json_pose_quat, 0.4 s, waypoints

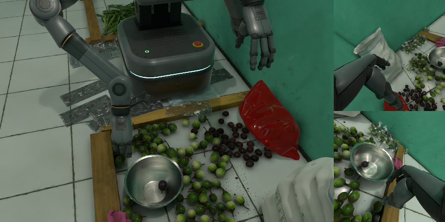R 548 -290 130, -9 -5 -99, 98 -21 -8, 21, tips 17 20 124, 26 72 125, 6 44 75, -13 41 66. L 548 103 449, 0 0 -100, -100 0 0, 96, tips 17 13 122, 29 -106 123, 6 -107 125, -18 -107 121. Camera 1137 -322 883, -68 21 -70, 28 96 1
{"right": {"position": [0.548, -0.290, 0.130], "rotation": [0.010, -0.775, -0.630, 0.051], "gripper": 0.021, "thumb": [0.017, 0.020, 0.124], "index": [0.026, 0.072, 0.125], "middle": [0.006, 0.044, 0.075], "ring": [-0.013, 0.041, 0.066]}, "left": {"position": [0.548, 0.103, 0.449], "rotation": [0.000, 0.707, -0.707, 0.000], "gripper": 0.096, "thumb": [0.017, 0.013, 0.122], "index": [0.029, -0.106, 0.123], "middle": [0.006, -0.107, 0.125], "ring": [-0.018, -0.107, 0.121]}}

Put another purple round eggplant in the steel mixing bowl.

{"right": {"position": [0.487, -0.327, 0.109], "rotation": [0.020, -0.711, -0.698, 0.084], "gripper": 0.022}}
